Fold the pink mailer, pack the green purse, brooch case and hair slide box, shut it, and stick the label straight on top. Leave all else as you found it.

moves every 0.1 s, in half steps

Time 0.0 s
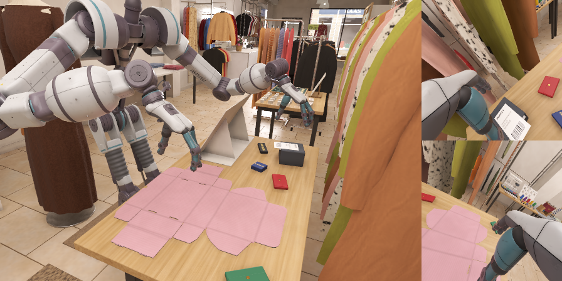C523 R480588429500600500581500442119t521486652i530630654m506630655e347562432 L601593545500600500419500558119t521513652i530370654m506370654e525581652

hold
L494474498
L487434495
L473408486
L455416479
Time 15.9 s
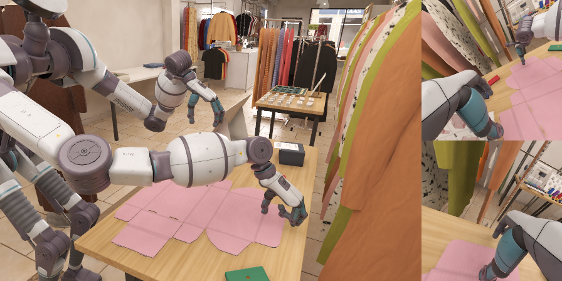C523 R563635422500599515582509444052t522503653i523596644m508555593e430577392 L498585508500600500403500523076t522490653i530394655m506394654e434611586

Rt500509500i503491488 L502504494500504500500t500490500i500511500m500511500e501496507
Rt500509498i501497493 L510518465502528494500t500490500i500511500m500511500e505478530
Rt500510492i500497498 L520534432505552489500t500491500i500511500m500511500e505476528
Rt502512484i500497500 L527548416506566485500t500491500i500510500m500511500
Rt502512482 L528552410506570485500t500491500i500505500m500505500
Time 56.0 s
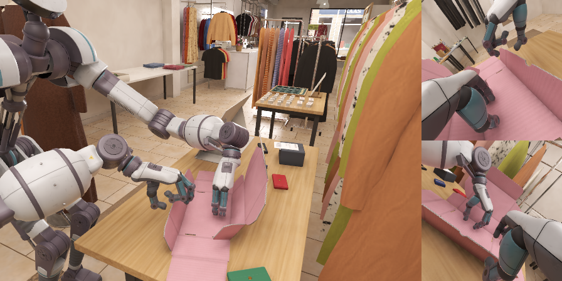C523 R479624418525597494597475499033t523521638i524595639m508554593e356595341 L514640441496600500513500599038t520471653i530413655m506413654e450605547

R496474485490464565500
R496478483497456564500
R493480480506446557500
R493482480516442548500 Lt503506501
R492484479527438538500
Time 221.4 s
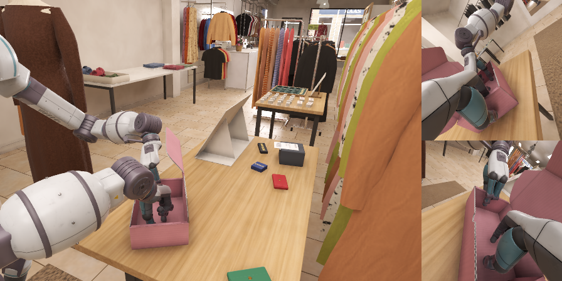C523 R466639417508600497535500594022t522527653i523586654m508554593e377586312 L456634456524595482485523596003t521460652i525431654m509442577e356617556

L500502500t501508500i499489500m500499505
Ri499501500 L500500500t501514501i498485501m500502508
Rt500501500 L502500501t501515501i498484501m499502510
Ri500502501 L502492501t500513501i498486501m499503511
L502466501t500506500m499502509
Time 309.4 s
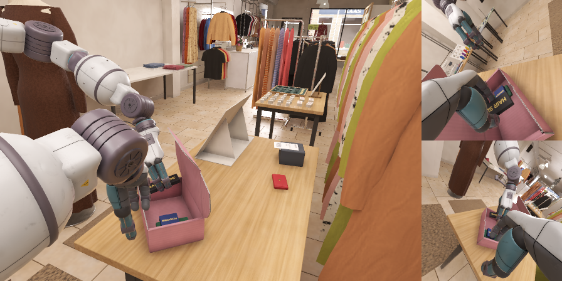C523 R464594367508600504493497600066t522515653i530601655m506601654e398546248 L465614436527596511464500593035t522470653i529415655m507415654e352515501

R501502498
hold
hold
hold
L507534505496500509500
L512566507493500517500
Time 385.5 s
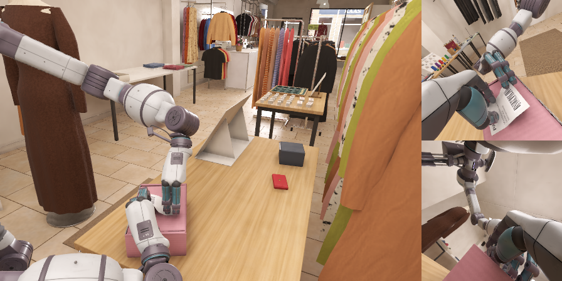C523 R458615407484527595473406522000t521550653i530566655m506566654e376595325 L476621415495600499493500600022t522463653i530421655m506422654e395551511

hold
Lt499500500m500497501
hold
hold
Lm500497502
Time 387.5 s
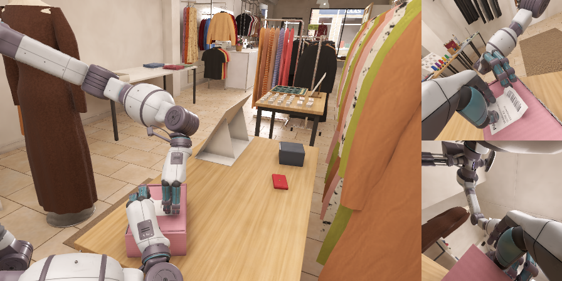C523 R458615407484527595473406522018t521537653i530576655m506576654e376595325 L476621415496600500492500600021t522462654i530421655m506421654e395551512

R503494499
R501490498t500502500
R494492498t500504499 Lm500492503
R488496497t501506499
R482498497500500500500t501508498 Lt497502500
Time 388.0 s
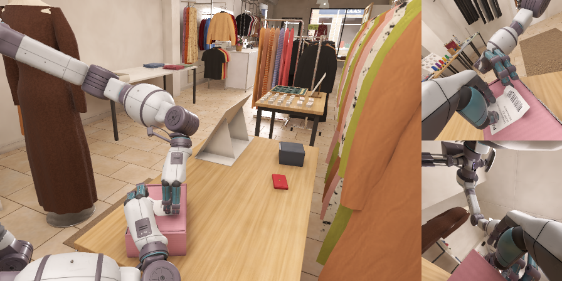C523 R456613407484527595473406522022t520533654i530576655m506576654e374596324 L476621415496600499492500600021t522463653i530421655m506421654e395551512

R480498496t502510498 Lm499492504
R480498496t503512498
R479496493t505514497 Lm499492504
R474492489t507516497
R467486481t509518497e467498466 Lm499491504
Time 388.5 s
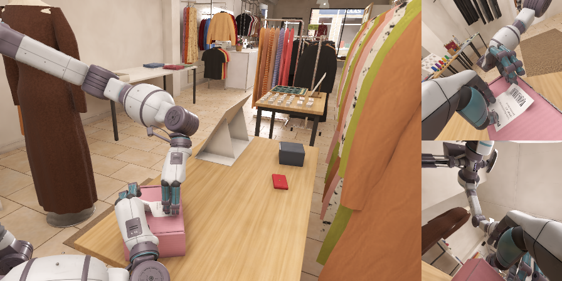C523 R451613405484527595473406522022t516533654i530576655m506576654e369597321 L476621415496600499493501600023t521463653i530421655m506420655e395551512

R457478473t509518496
R455472468t511521496
R467480475t511520495 Lt498503501m499495502
R486490487t509517495 Lt501500500m500502499
Rt500499500 Lt502499500i500497501m501507497
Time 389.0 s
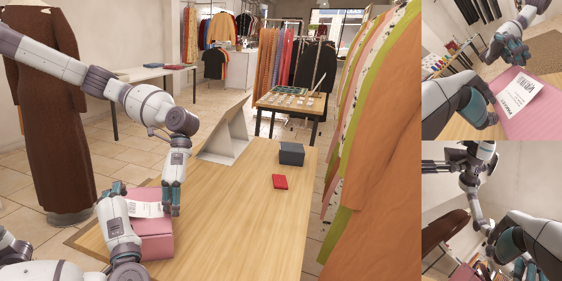C523 R444608400484527595473406522002t527553649i530576655m506576654e361596313 L476621415495600499493501600026t520465653i530423654m505415657e395552511

Rt496490503
Rt495488504 Lt501499500i499496501m500504498
Rt496492502 Lt501499500i499496501m500502499
Rt498496501 Li499496501
R501504498 Lt502499500
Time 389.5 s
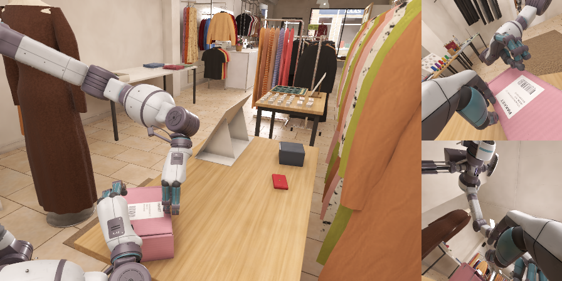C523 R444608400484527595473406522014t522541653i530576655m506576654e361596314 L476621415495600498493501600022t520464653i530422654m506420654e395552511

Li500495502
L501516503
hold
Lt503499500i499494502
hold
R500492489t500497500i500503500m500503500 L501504503t503502500i499490501m500497500
R499474471t500493500i500507500m500507500 L501482503t501504500i500487501m500496500
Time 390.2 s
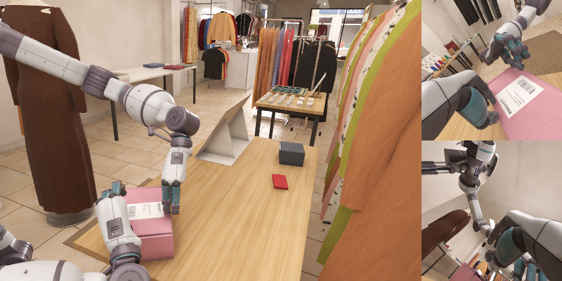C523 R443608399484527595473406522017t522539653i530577655m506577654e360596313 L476621415494600499493501600025t522464653i529418655m506419654e395552511

R497460451t500490500i500510500m500510500 L487470499503498499500t501505500i500487501
R495456439t500489500i500511500m500511500e490476452 L464470493501494498500t499503500i500498500
R495462430t500488500i500511500m500511500e491472450 L437488489500490500500i500505499e477500544
R498468423t500488500i500511500m500511500 L425500487500488500500e471506547
R503470416t500488500i500511500m500511500 L426498486500490500500e470506544
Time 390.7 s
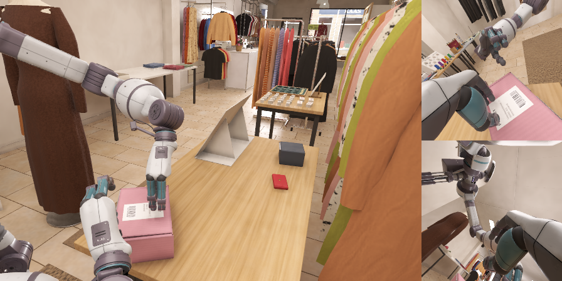C523 R443597382484527595472406522051t521522653i530594655m506594654e358590302 L464615413496600500486500599032t522468653i529415655m506417655e392550520

R502476414t500488500i500511500m500511500 L424504485499490502500e468512539
R503476412t500490500i500510500m500510500 L437514489499490502500e475514528
R502470414 L466520494
R500478433m500503500 L490530498
R500492465 L498538499
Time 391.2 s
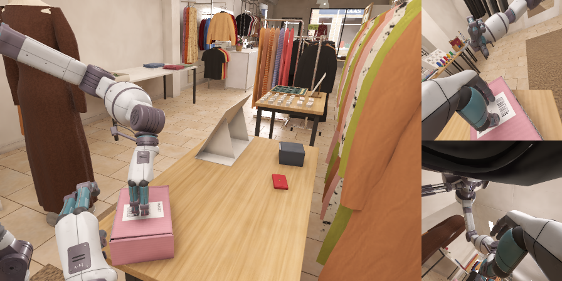C523 R443591363484527595473406522073t521511653i530605655m506605654e356584292 L454619411496600499481500598032t522468653i529416655m506417655e386553526

R501500492 L501530498
L500518500
L499504502m500499501
L499484502t499499500
L489472500499500502500m500499501
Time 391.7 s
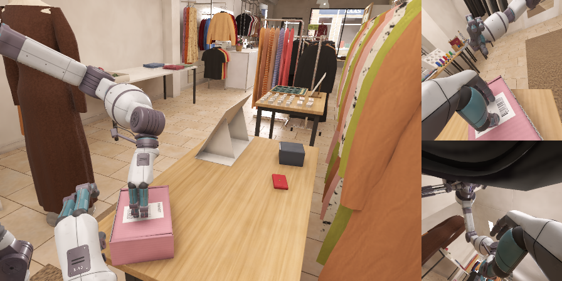C523 R444592362484527595473406522074t521511653i530605655m506605654e356584292 L454620411495600499481500598032t521468653i529416655m506416655e386554526

L470470494
L453486493
L447500491
L461510494e489504511
L480522496e494504504
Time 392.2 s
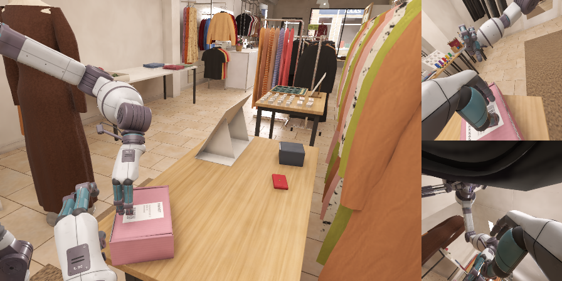C523 R443591362484527595473406522074t521511653i530605655m506605654e356583292 L444618409495600499481500598031t521467653i529416655m506416655e383554529

L496528498
L501532498
L500524500
L499514502
hold
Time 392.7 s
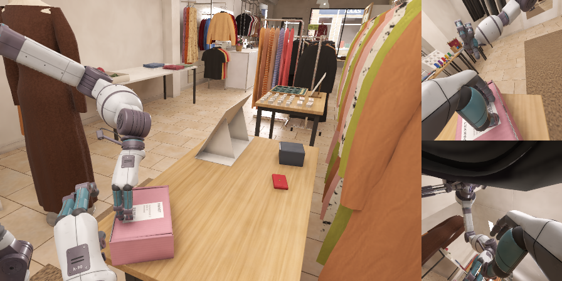C523 R443591362484527595473406522074t521511653i530605655m506605654e356583292 L444621409495600498481501598031t521467653i529416655m506417654e382556529

L499514502
Lt501501500
hold
Lm500499501
Lm500498501
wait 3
Lm499498502
hold
Lt501501501
R502500501 Lm500497502
L501510503t502503501i500498500m500494502
L501492503t502508500i500495500m500490502
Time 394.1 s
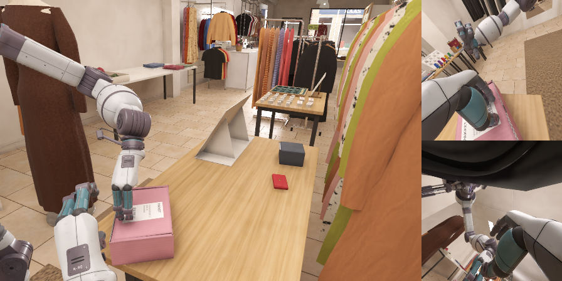C523 R443591362484527595473406522074t521511653i530605655m506605654e356583292 L444621409496600498481501598031t521467653i529416655m506417654e383556529

L497472503502500501500t502513500i500492500m500485502
L485462500502504494500t500513499i500490500m500483500
L468466497503508488500t499511500i500489500m500490499
L444484498505514478500t499508500i500490500m500494499
L429496498507518473500m500498499
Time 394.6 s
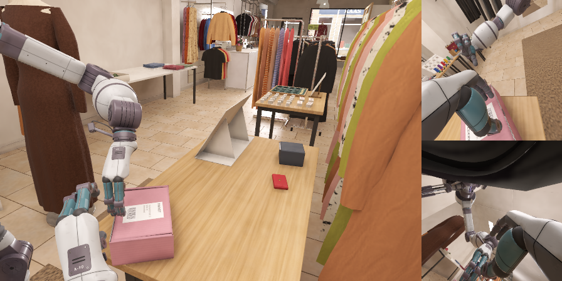C523 R444591362484527595473406522074t521511653i530605655m506605654e356583292 L438615409504600501486499599064t522484653i529401655m506398655e381553533

L423504497508520471500
L431512499507518473500
L451528498504514480500
L472546499502508490500e483516504
L492560499
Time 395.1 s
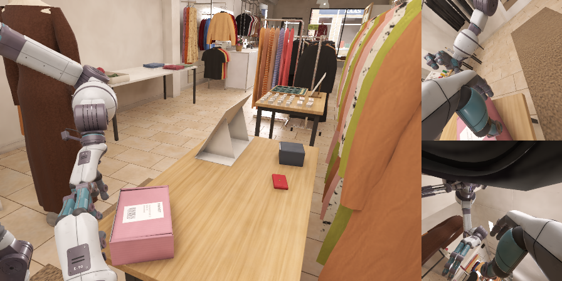C523 R443591362484527595473406522074t521511653i530605655m506605654e356583292 L424620409524597504499496600068t522486653i529398655m506397654e375556537

L503562499
L503562499
L506552501
L514532504
L522514505
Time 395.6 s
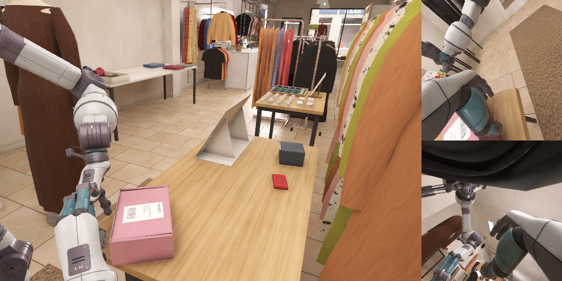C523 R444591362484527595473406522074t521511653i530605655m506605654e356583292 L426633409524597504499496600068t522486653i529398655m506397654e373561535

L528504505
L530502506
L530500506
L531500504
L533500505t499500500
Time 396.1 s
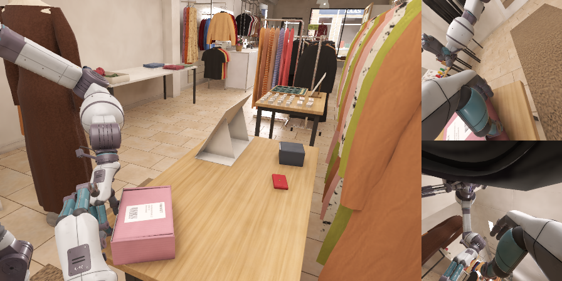C523 R444591362484527595473406522074t521511653i530605655m506605654e356583292 L433633410524597504499496600068t522486653i529398655m506397654e376559534

R500500500 L533500505
L533500505
L532500507m500501500
L532500507
L532500507
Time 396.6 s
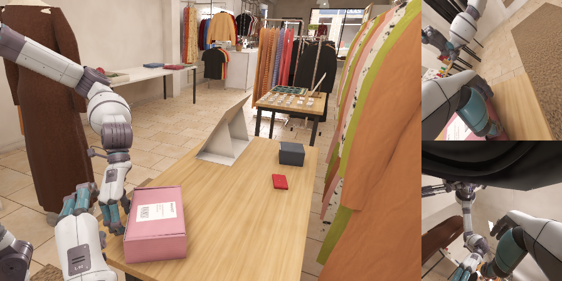C523 R444591362484527595473406522074t521511653i530605655m506605654e356583292 L441633412524597504499496600068t522486653i529398655m506397654e379557532

L533502505
L530502506
L520500504
Lm500500501
hold
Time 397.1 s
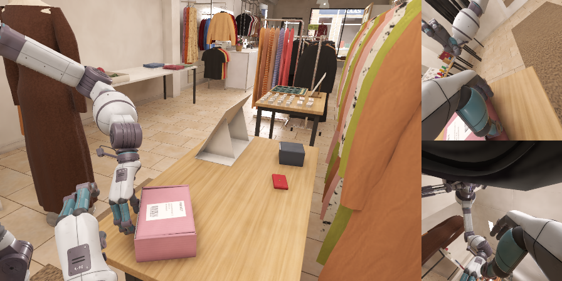C523 R444591362484527595473406522074t521511653i530605655m506605654e356583292 L447633413524597504499496600068t522486653i529398655m506398654e380556531

hold
hold
L486492496t500502500i500498500m500498500
L472480495t500505500i500495500m500494500e499490513
L469460496t500508500i500491500m500491499
L478440500t500511500i500490500m500490499
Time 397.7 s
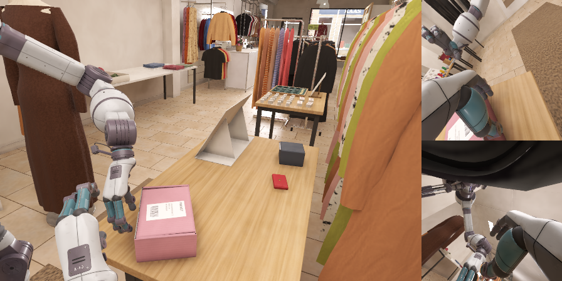C523 R444591362484527595473406522074t521511653i530605655m506605654e356584292 L443629412524597504499496600077t521490653i529393655m506393655e380555533

L488424503t500512500i500489500m500490500
L493418506t500512500i500489500m500489500
L498420514500500504500t500511500i500489500m500489500
L505424528499496506500t500510499i500490500m500489500
L514434549497492512500t500508498i500492499m500491500
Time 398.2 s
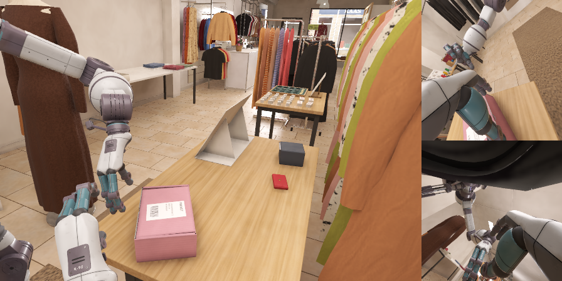C523 R444591362484527595473406522074t521511653i530605655m506605654e356583292 L441610415522597504498496600113t521509653i530375655m506376655e381546539

L519446567496490515500i500495499m500494500
L525452580496488520500t500503499
L525454585496488520500e479460543
L527454585496488520500e480462542
L527456585496488520500e480468537
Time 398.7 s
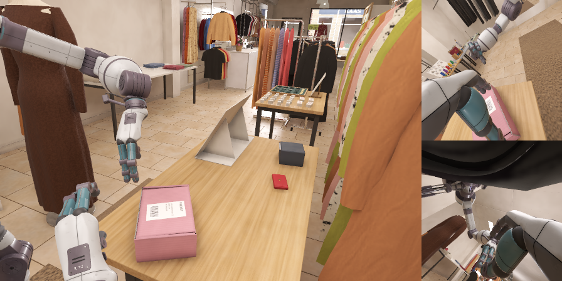C523 R444591362484527595473406522074t521511653i530605655m506605654e356583292 L446597434507600502489499599119t521514652i530370653m506370655e376537550

L527458583496488520500e480474533
L527456579497488518500e481474529
L517472551497492512500e488482517
L505492519499496506500
hold
